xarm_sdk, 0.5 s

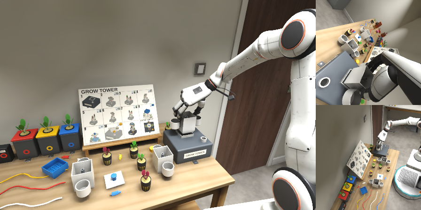R 632 86 210, 40 6 -92, -16 99 0, 71, tips 22 20 177, 34 112 178, 9 112 178, -15 61 79, -31 59 72. Base. Camera -140 394 616, 90 -17 -39, -17 -98 3
arm.set_servo_cartesian([632.1, 85.7, 209.6, -179.7, 23.6, -170.8])
arm.set_gripper_position(440)
arm.move_thumb(21.5, 20.3, 176.6)
arm.move_index(33.5, 112.3, 178.0)
arm.move_middle(8.7, 111.9, 177.6)
arm.move_ring(-14.6, 61.4, 79.4)
arm.move_little(-31.2, 59.0, 71.9)
base.move(0.0, 0.0, 0.0)

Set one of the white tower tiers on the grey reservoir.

arm.set_servo_cartesian([632.9, 87.2, 204.3, -180.2, 23.3, -170.9])
arm.set_gripper_position(349)
arm.move_thumb(23.4, 45.4, 172.5)
arm.move_index(32.6, 97.7, 176.2)
arm.move_middle(8.0, 98.4, 174.6)
arm.move_ring(-14.9, 61.9, 79.0)
arm.move_little(-30.3, 58.5, 72.4)
base.move(-0.1, -0.1, 0.0)
